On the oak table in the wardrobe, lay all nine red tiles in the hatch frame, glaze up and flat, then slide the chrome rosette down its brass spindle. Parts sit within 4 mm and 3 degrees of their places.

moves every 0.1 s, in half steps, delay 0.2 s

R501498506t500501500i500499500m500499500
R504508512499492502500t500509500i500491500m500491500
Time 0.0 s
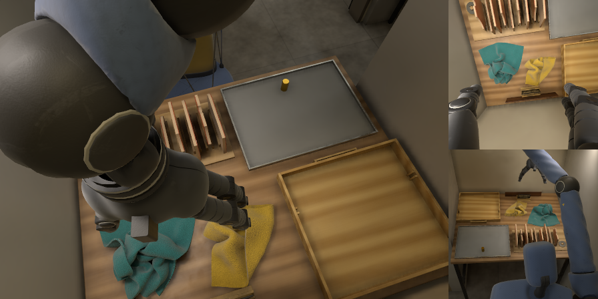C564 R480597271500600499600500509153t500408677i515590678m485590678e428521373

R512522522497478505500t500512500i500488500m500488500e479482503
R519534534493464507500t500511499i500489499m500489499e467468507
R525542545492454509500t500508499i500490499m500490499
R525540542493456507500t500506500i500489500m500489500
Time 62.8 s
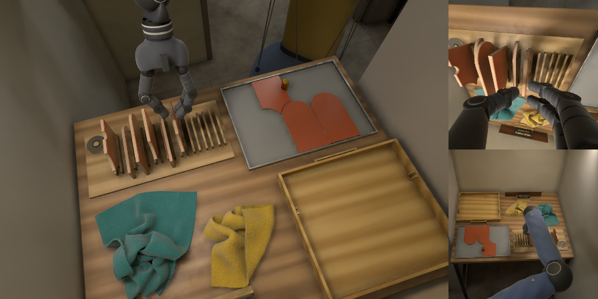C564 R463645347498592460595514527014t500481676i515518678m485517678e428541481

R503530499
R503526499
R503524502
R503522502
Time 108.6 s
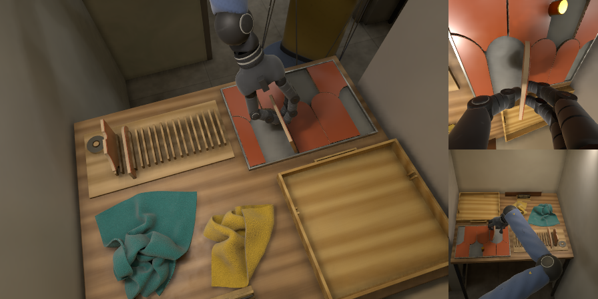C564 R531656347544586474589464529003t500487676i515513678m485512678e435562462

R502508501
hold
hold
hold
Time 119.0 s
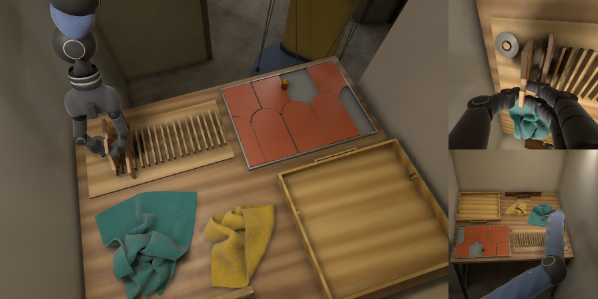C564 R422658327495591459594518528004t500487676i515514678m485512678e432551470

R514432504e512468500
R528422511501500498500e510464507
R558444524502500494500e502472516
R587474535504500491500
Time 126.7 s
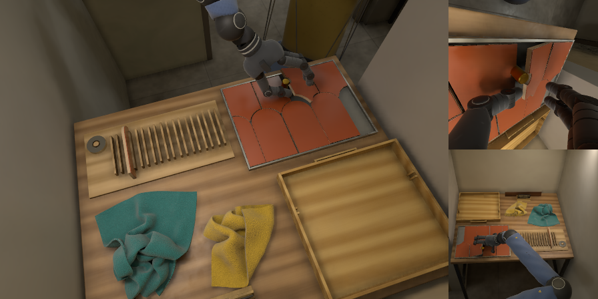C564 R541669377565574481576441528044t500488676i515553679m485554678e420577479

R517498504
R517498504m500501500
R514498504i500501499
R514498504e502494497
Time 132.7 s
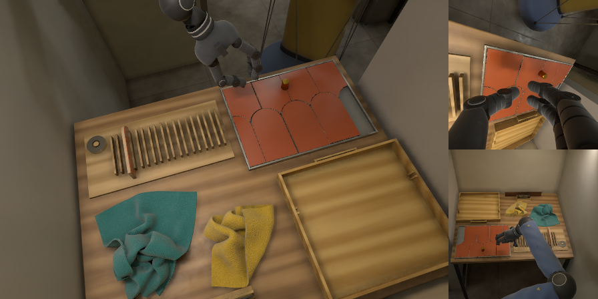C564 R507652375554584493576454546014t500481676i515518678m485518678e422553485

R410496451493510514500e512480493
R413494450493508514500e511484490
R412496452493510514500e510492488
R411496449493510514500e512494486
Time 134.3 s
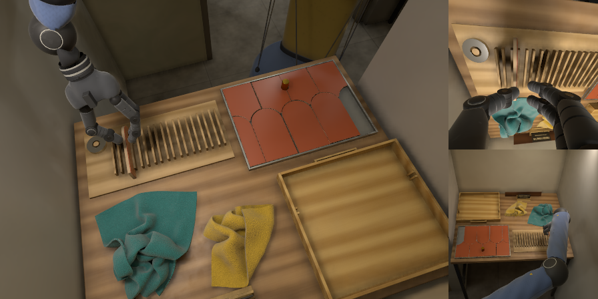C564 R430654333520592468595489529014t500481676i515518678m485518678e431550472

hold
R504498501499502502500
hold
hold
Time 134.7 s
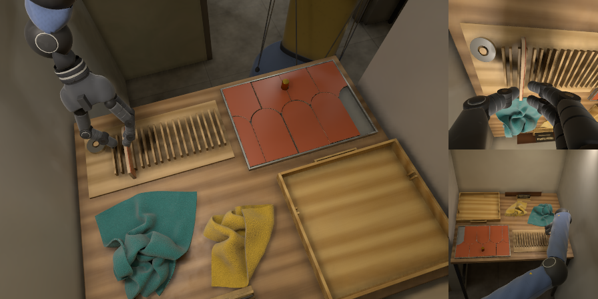C564 R428655332519592467595491528014t500481676i515518678m485518678e431552471

hold
R503512499
R503526499
R504532501
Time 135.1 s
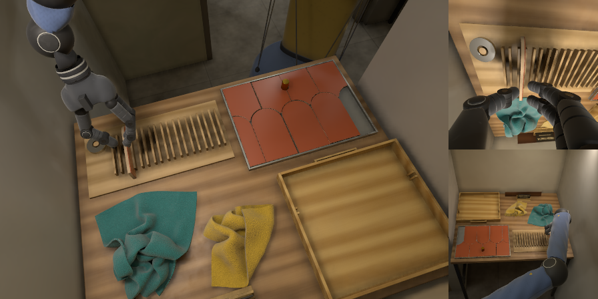C564 R428655332518592466596491528014t500481676i515518678m485518678e431551471

R503526502e502520487
R503522502e502516489
R504520501
R502520501
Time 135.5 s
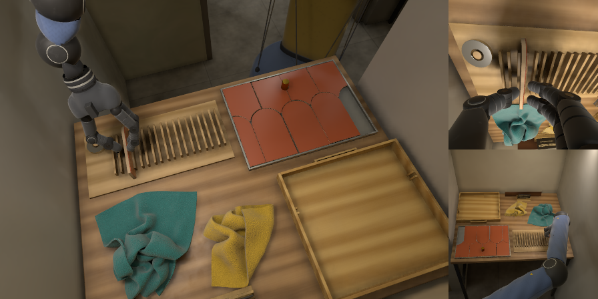C564 R428662332519592467596491528014t500481676i515518678m485518678e431555470

R502516501
R502508501
hold
hold
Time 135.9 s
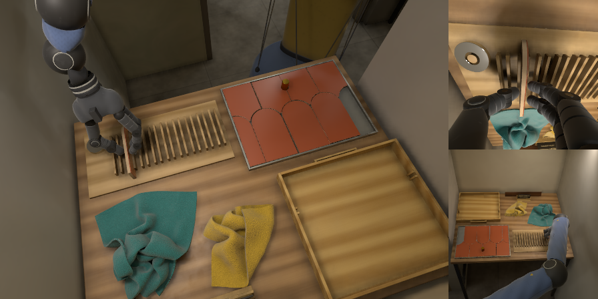C564 R429667332519592466596491528014t500481676i515518678m485518678e430557470

hold
Rt500504500i500495499m500497500
Ri500494499m500496500
Rt500505500i500495500
Rt500505500i500496500m500496500
Rt500499500i500501500m500496500
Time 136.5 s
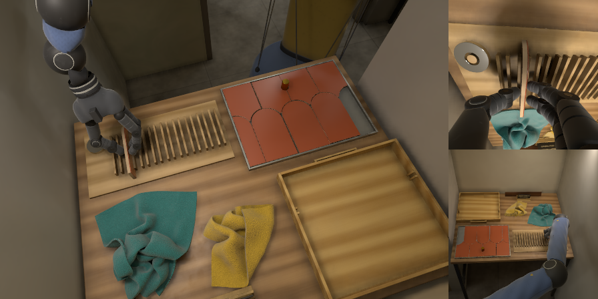C564 R428667332518592466596491528009t500484676i515514678m485516678e430558470

Rt500503498i500497499m500498499
Rt500511495i500492497m500493497
Rt500518492i500487495m500489495
Rt500519491i500486494m500487494
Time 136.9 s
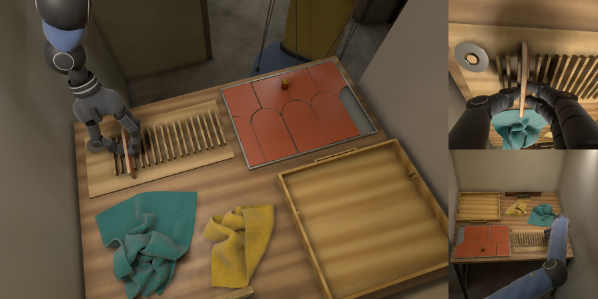C564 R428667332519592466596491528006t500485676i515513678m485514678e430557470

Ri500486494
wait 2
R504492501
R504478501
R504458501
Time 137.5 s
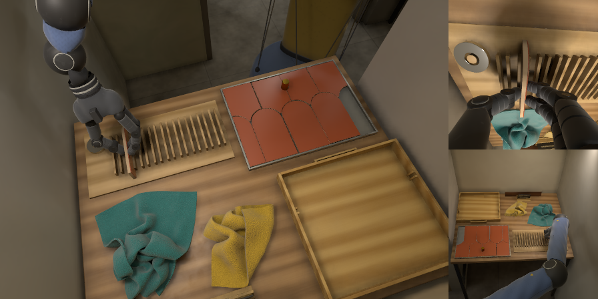C564 R428667332518592466596491528004t500487676i515512678m485513677e430558470

R512436503501500498500
R524426506
R556442513501500496500
R586472518503500492500e499486509
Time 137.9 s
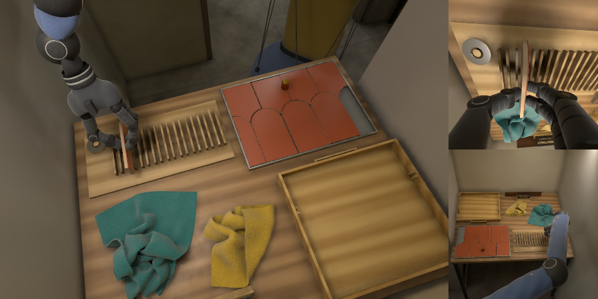C564 R430657332519592466596490528004t500487676i515512678m485513677e431554471

R599490520503500492500
R604496520503500492500
R605500523504498491500
R604500520504498491500
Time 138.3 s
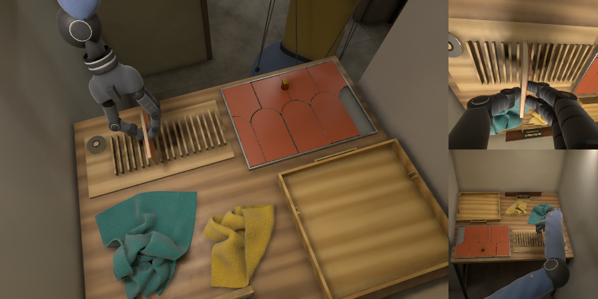C564 R448651336523592467595486527004t500487676i515512678m485513677e430548474

R605500518503500492500e501508496
R604500520501500491500e501508496
R606498521502498489500
R603500522504498491500
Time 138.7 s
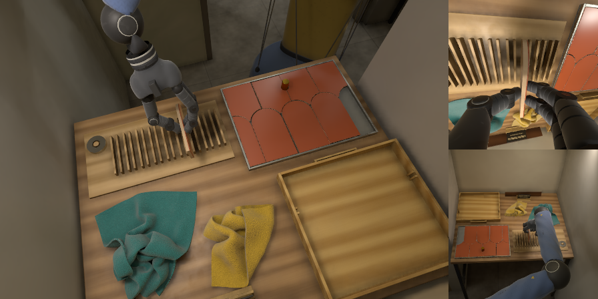C564 R471652340528591469594480527004t500487676i515512678m485513677e429549475

R604500520504500491500
R604500520503500492500
R603500522501500491500e505514484
R603498522502498489500e506514483
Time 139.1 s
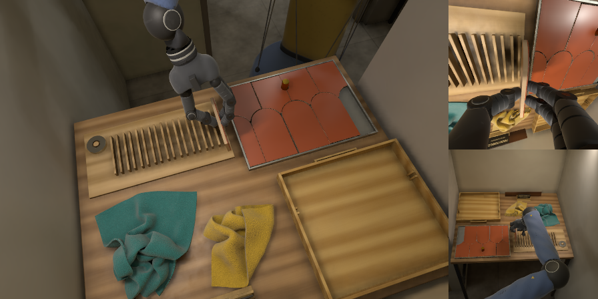C564 R493653345534589471593473527004t500487676i515512678m485513677e430551474

R603498522502498489500e509518479
R604500520503500492500e511522476
R604500520503500492500e515520474
R604500520503500492500e515520474
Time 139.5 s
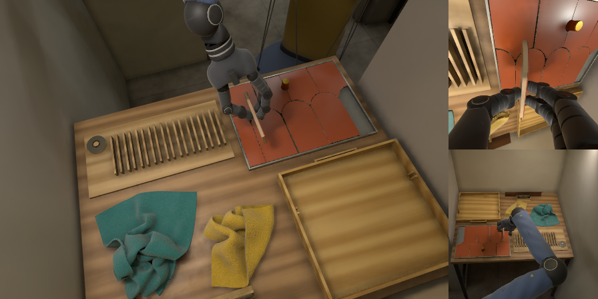C564 R516653349540587472591467527004t500487676i515512678m485513677e431553470

R603500522501500491500e515520474
R604500520502498489500e516520472
R604500520502498489500
R603502522503500492500
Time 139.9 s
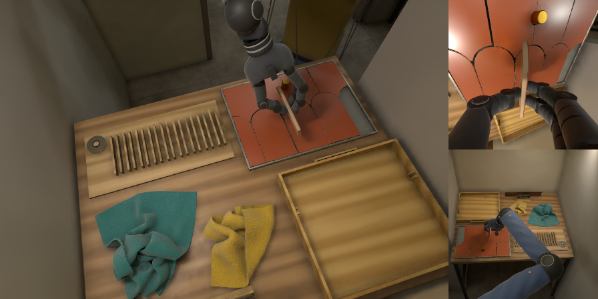C564 R539654354545585473589461526004t500487676i515512678m485513677e435556464

R603500522503500492500
R602500519503500492500e528522464
R601506521501500491500e531524463
R597512520501500491500e527530465
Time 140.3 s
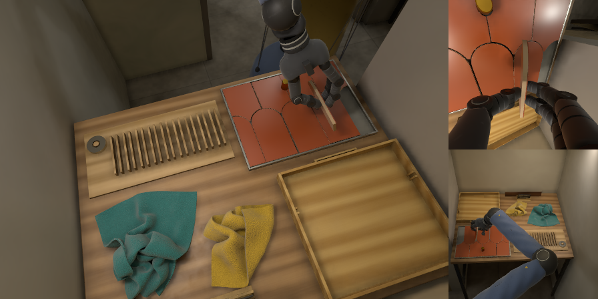C564 R561655358550583475586456525004t500487676i515512678m485513677e441560457

R582522518503500492500e526534467
R568528513502498494500
R553530511501498496500
R542524508501500496500
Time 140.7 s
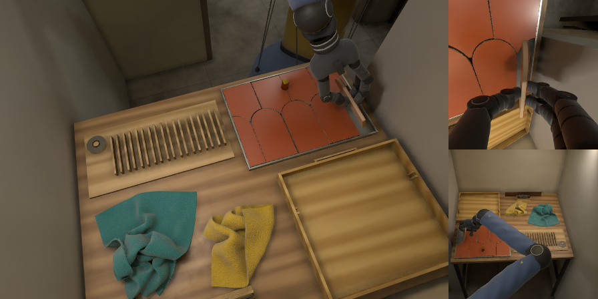C564 R580659362554581477584451524003t500487676i515512678m485513677e448565448

R529516507
R518508505
R509504504
hold
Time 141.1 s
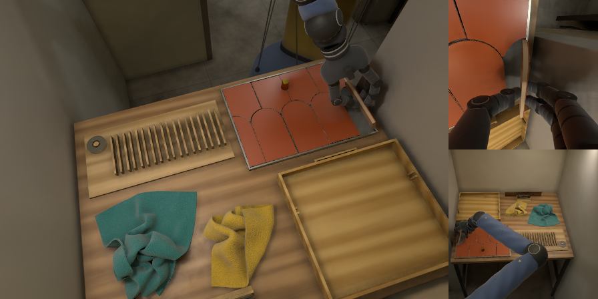C564 R588664363556579477582449524003t500487676i515512678m485513677e452571444

R502498501
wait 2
R503504499
R504510498
R503514499
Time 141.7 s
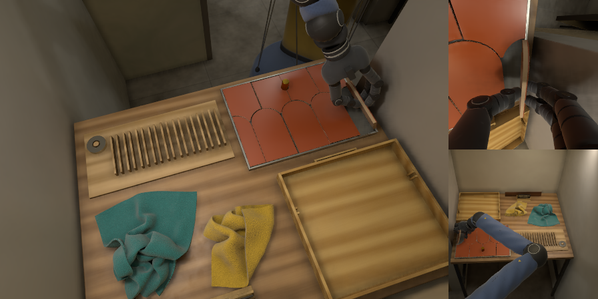C564 R589664364557579477582448524003t500487676i515512678m485513677e452571444

R503512499
R502510501
R502508501t500517492i500485493
hold
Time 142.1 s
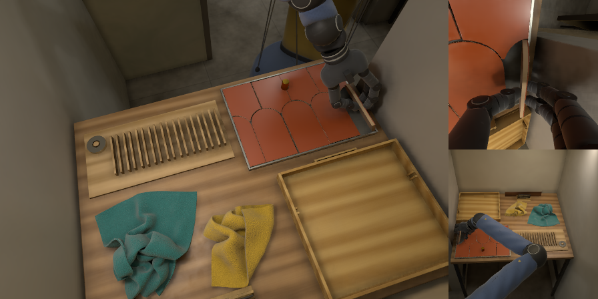C564 R589667363557579477582448524003t500487676i515512678m485513677e452574443

hold
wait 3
Rt500501500i500506499m500506499
Rt500501500
R503498502500498500500t500500499i500506499m500506499
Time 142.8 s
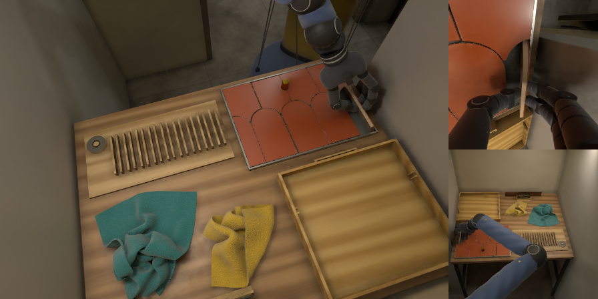C564 R589669363557579477582448524003t500487676i515512677m485513677e452575443

Rt500500499i500506499m500506499
R503500499i500508500m500507499
Rt500500501i500510501m500509501
Ri500511502m500511502
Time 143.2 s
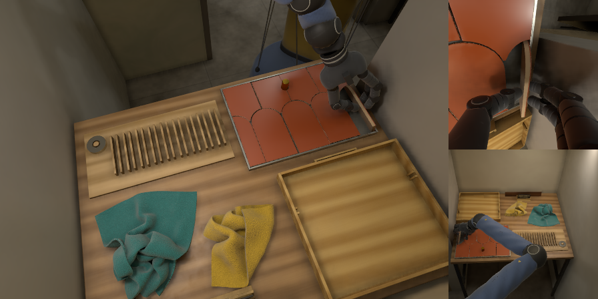C564 R589669363557579478582448525010t500487675i515519676m485520676e452575443

Ri500507501m500508501
hold
hold
hold
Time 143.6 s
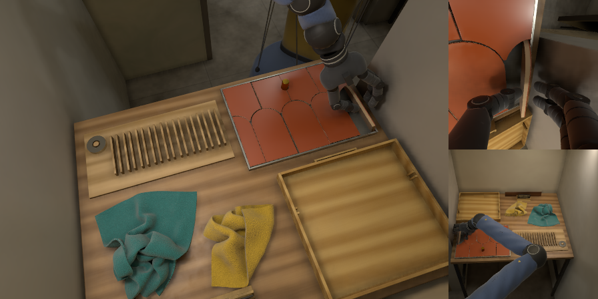C564 R589669363557579478582448525022t500487676i515530678m485531677e452575443

R502498501502500497500
R500498500503500492500
R498498499504500491500
R500500500504500491500
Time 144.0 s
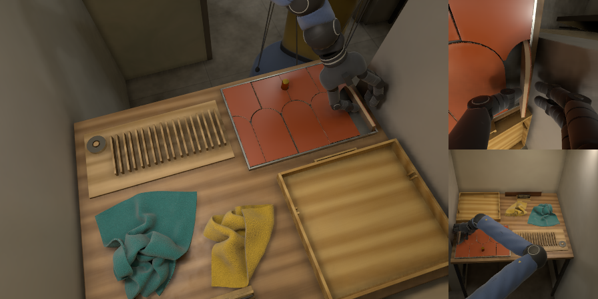C564 R589669363558578479581447525023t500487676i515531678m485533677e452575443

R500500500501500491500e483518511
R494498498501500491500
R467496493
R443498484501500498500
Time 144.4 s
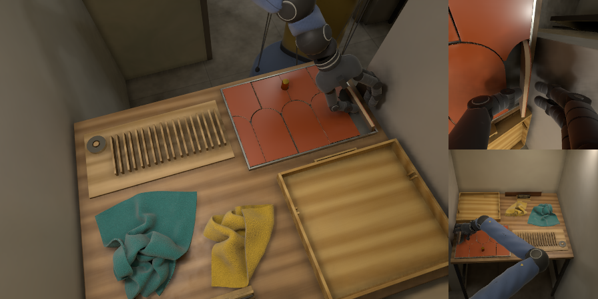C564 R588669363564575480577441524023t500487676i515531678m485533677e449580445

R456498488
hold
R509498501i500501501m500500501
R517498504
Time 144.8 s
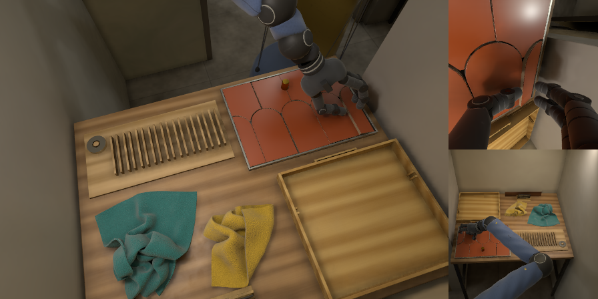C564 R579669361565573481576439523023t500487676i515531678m485533677e443581449

R518498505m500499501
R518498505
R518498505
R516498505
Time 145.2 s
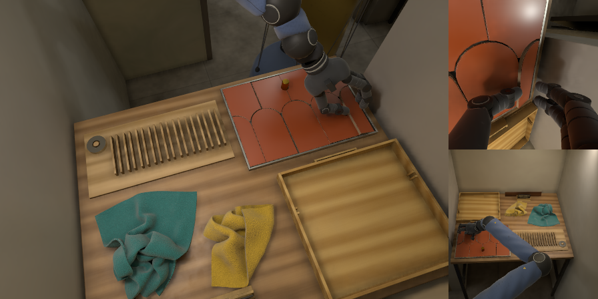C564 R582669361565574481576439523024t500487676i515532678m485533678e444581449

R509498504
hold
R500500500
R498500499
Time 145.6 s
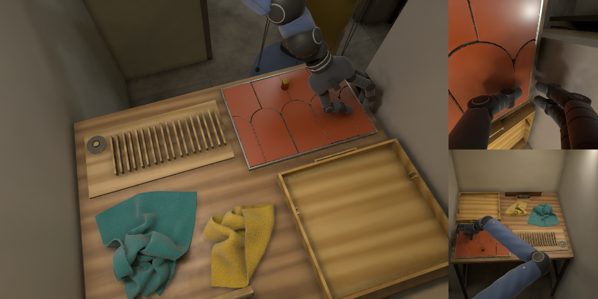C564 R584669362565574481576439523024t500487676i515532678m485532678e446581447

hold
hold
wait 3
R498490499t500481500i500498499m500498500
R494480498t500476500i500503499m500503500
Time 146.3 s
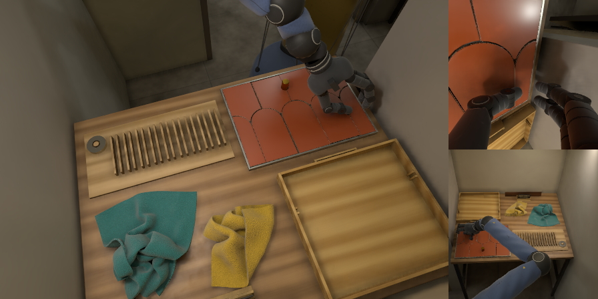C564 R584669362565574481576439523024t500487676i515532678m485532678e445581448

R489466498502502501500i500503500e492476509
R479458499503504502500t500491500e492468512
R451462494506510506500e484466521
R420474491510516511500i500501500e476462530
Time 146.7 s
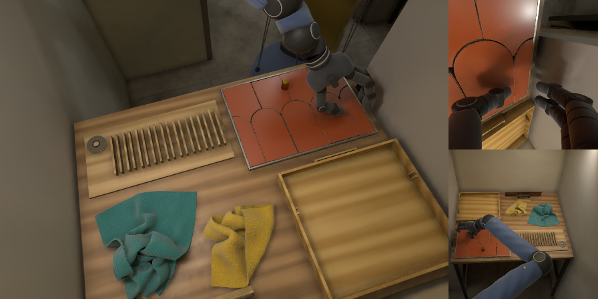C564 R581664361564574480576439522048t500464676i515534678m485534678e444579449

R402478489511518512500e476458532
R402480489513518513500e478462531
R403480487513518513500e483462527
R411482487511518512500e487464523
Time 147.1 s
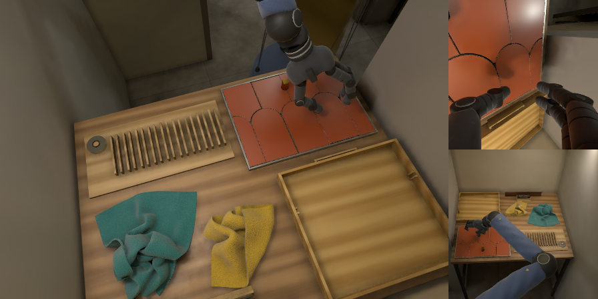C564 R563658359557580478582444508050t500463677i515535678m485535678e440570455

R421482489510516511500e492468519
R436486492508512510500
R457488493507510507500
R473494497
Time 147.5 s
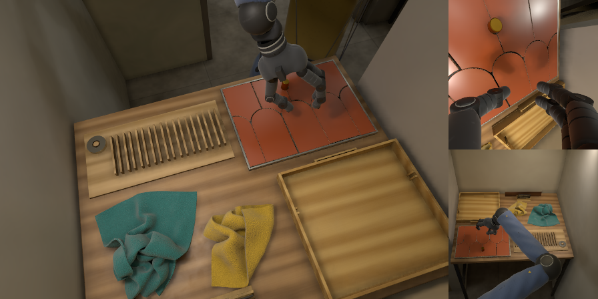C564 R544655357548585478586450494050t500463677i515535678m485535678e436562461

R489496498502502504500
hold
hold
R503498502
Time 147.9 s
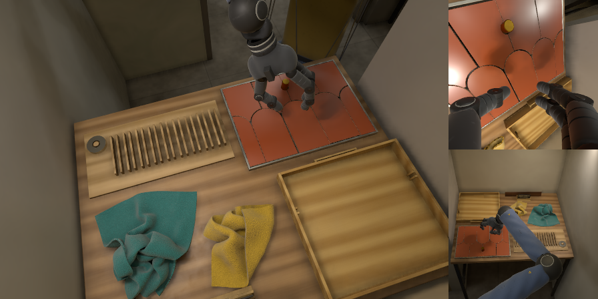C564 R538654356545587479587453489050t500463677i515535678m485535678e436560462

Rm500501500
Rt500492502i500508502m500508502
Rt500477505i500525504m500525504
Rt500457503i500543502m500543502
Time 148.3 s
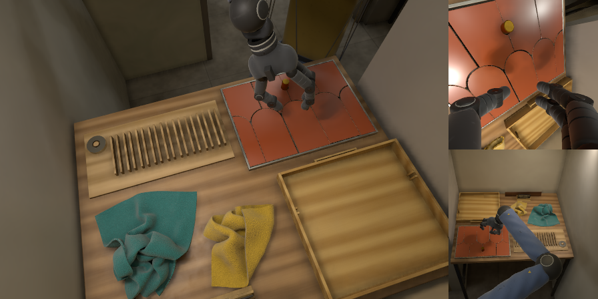C564 R538654356544587479588453489051t500463677i515536678m485536678e436559462

Rt500455498i500543498m500543498
Rt500469495i500526497m500526497
Ri500515497m500515497
Ri500507498
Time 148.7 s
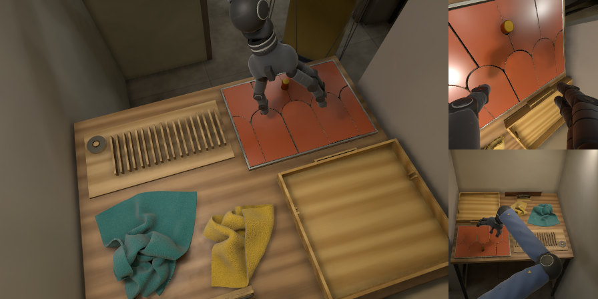C564 R538654356544587479588453489143t500416680i515581681m485581681e436559462

Rt500498499
R498498499500502500500t500503499i500497499m500496499
R472500496501508503500t500511500i500488500m500488500
R442500493501512506500t500512500
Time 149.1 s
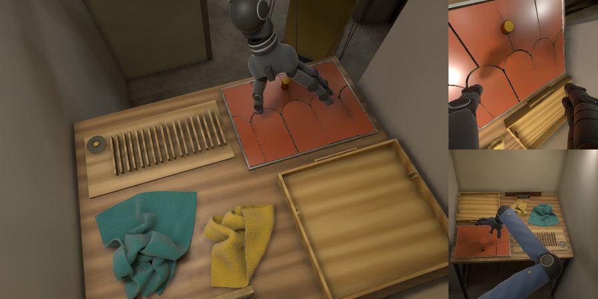C564 R538654356544587479588453489153t500409677i515590678m485591679e436559462

R424498491502516508500t500510500i500489500m500490500e483492522
R420500491502518508500t500508499i500490499m500490499e486486522
R420500491501518510500t500506499i500489499m500490499
R420502491502518511500t500506500i500489500m500489500
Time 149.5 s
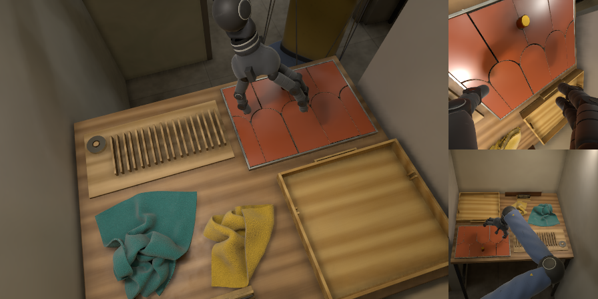C564 R525654354538589476588457480131t500422677i515576679m485576679e433558466

R420500491503518509500t500506500i500488500m500488500
R420500491503520509500t500507500i500487500m500488500
R420500491501520510500t500508500i500488500m500488500e494490513
R420500491502518511500t500509500i500488500m500488500
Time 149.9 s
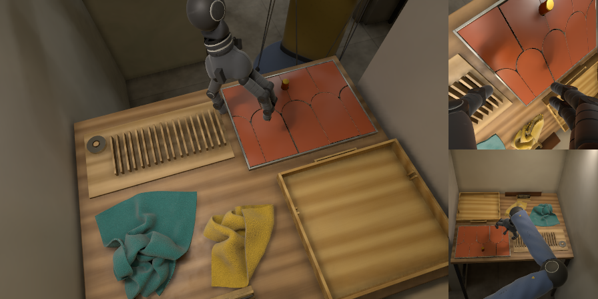C564 R506655352529592473587462467108t500430677i515561678m485562678e430556470

R421498489502518511500t500509500i500488494m500488496
R421502489501518510500t500509500i500493497m500489493
R420502491501518510500t500509500i500495495m500494495
R420500491503518509500t500509500m500498497e502494501
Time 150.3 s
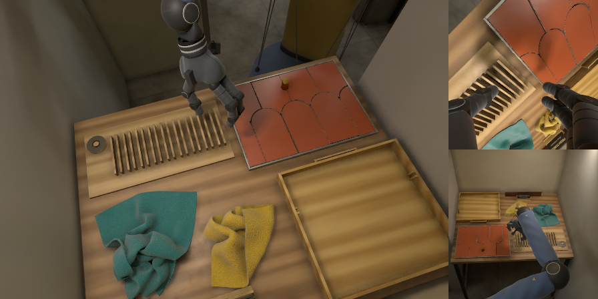C564 R487655349519594471583469454082t500441677i515545675m485546676e429554473

R421498489503520509500t500511493e504494498
R421498489502520511500t500504500i500497499m500497499e504496498
R420500491501518510500t500503497i500500499m500501500e502500497
R420500491501518510500t500505499i500498499m500498499e503500495
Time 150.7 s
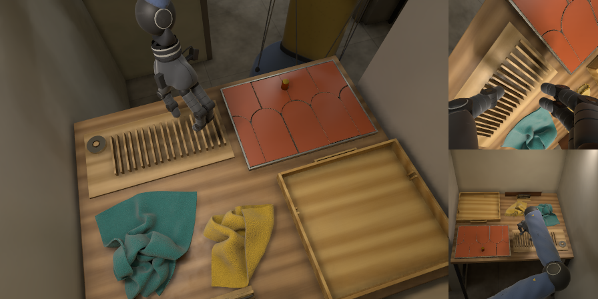C564 R469656347509595471578475442066t500454673i515542672m485542671e428553475

R418500490502518511500t500511497i500494499m500494499
R421500489502518511500t500501497i500501500m500501500
R421500489502518511500
R421500489502518511500i500504501
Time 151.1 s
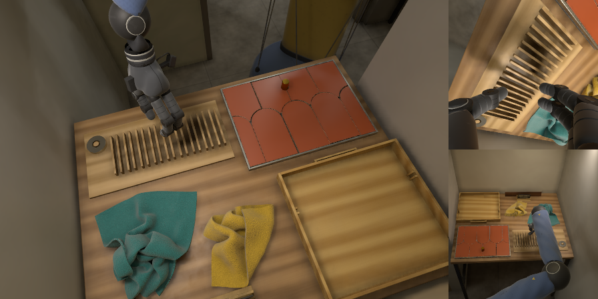C564 R450657345499596472571480432055t500461672i515538671m485538671e429552475

R421500489501520510500
R421500489501520510500e513506480
R421504489501518510500e515506477
R424506489501518510500
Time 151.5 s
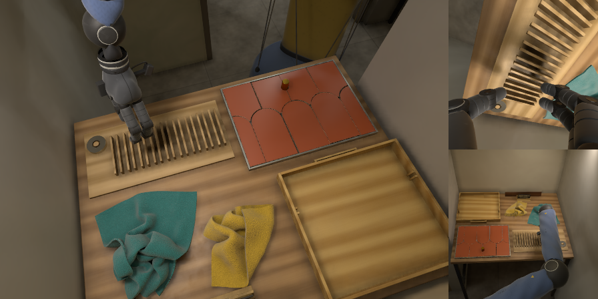C564 R432658342489596474561486422062t500457670i515542672m485542671e430553472

R424516491500518512500
R427524491498516511500
R436528492496514509500
R447526494496512509500
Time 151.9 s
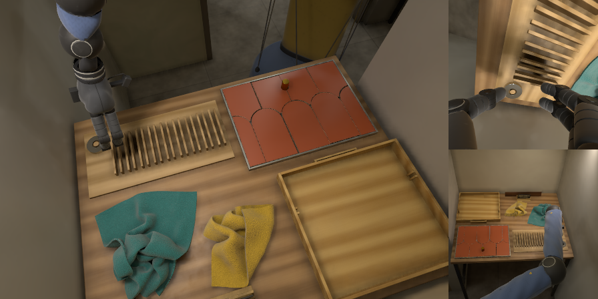C564 R414660340480595476551490415063t500457670i515542672m485542671e432555468

R463518495497508508500
R481510497498506503500
R494502498
hold
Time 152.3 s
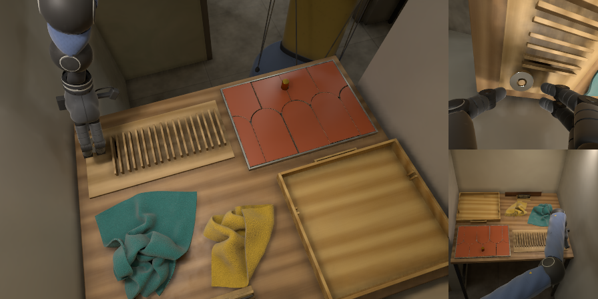C564 R403666338474594477544490411063t500457670i515542672m485542671e433560465

hold
hold
hold
R502508501
R502516501
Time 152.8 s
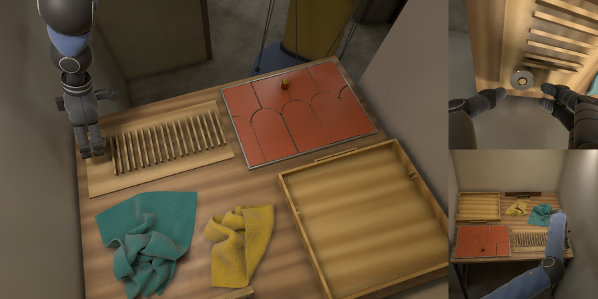C564 R402666338473593477544490411063t500457670i515542672m485542671e433561465

R502518501
R503514499499498502500
R503512499e506510487
R502510501e507510486
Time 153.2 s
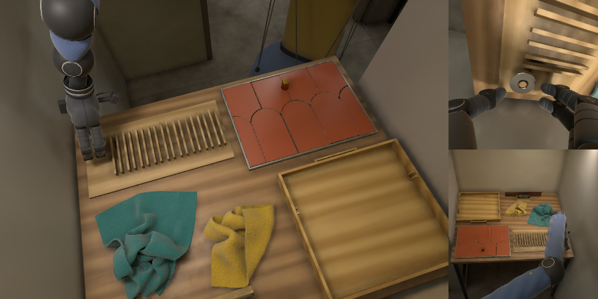C564 R402670338473593477544490411063t500457670i515542672m485542671e432563465

hold
R503498502500500500500
hold
R502498501
